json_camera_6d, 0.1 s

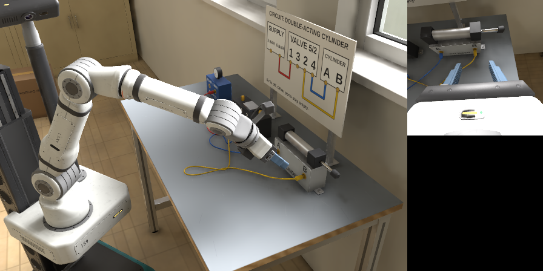R 194 58 1030, 66 45 60, 39 48 -79, 64. Base. Camera 765, -6 -84 -54
{"arm": {"position": [0.194, 0.058, 1.030], "rotation": [0.639, -0.756, -0.141, 0.390, 0.477, -0.788], "gripper": 0.064}, "base": [0.000, 0.000, 0.000]}

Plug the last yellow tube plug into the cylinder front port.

{"arm": {"position": [0.164, 0.043, 1.007], "rotation": [0.636, -0.758, -0.142, 0.390, 0.476, -0.788], "gripper": 0.071}, "base": [0.000, 0.000, 0.000]}
